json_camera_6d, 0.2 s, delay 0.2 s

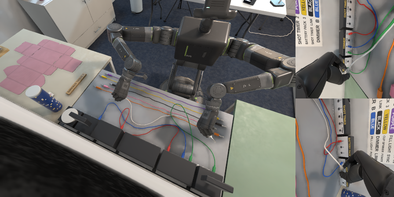R -185 -5 788, -64 40 65, 5 87 -49, 2, tips 15 34 124, 16 58 126, 7 44 65, -10 42 58, -21 41 52. L 302 178 665, 42 83 37, 81 -53 27, 2, tips 15 -33 125, 16 -57 126, 6 -44 65, -10 -42 58, -21 -41 53. Base. Camera 789, -3 -49 -87
{"right": {"position": [-0.185, -0.005, 0.788], "rotation": [0.763, 0.278, 0.583, 0.055, 0.872, -0.487], "gripper": 0.002, "thumb": [0.015, 0.034, 0.124], "index": [0.016, 0.058, 0.126], "middle": [0.007, 0.044, 0.065], "ring": [-0.010, 0.042, 0.058], "little": [-0.021, 0.041, 0.052]}, "left": {"position": [0.302, 0.178, 0.665], "rotation": [-0.418, -0.187, 0.889, 0.806, -0.529, 0.267], "gripper": 0.002, "thumb": [0.015, -0.033, 0.125], "index": [0.016, -0.057, 0.126], "middle": [0.006, -0.044, 0.065], "ring": [-0.010, -0.042, 0.058], "little": [-0.021, -0.041, 0.053]}, "base": [0.000, 0.000, 0.000]}

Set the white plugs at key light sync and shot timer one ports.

{"right": {"position": [-0.108, 0.031, 0.762], "rotation": [0.721, 0.095, 0.686, 0.340, 0.814, -0.471], "gripper": 0.000, "thumb": [0.015, 0.042, 0.122], "index": [0.017, 0.051, 0.124], "middle": [0.007, 0.044, 0.065], "ring": [-0.010, 0.042, 0.058], "little": [-0.021, 0.040, 0.053]}, "left": {"position": [0.304, 0.184, 0.659], "rotation": [-0.241, -0.272, 0.932, 0.933, -0.329, 0.146], "gripper": 0.000, "thumb": [0.016, -0.042, 0.123], "index": [0.017, -0.049, 0.123], "middle": [0.006, -0.044, 0.065], "ring": [-0.010, -0.042, 0.057], "little": [-0.021, -0.041, 0.053]}, "base": [0.000, 0.000, 0.000]}
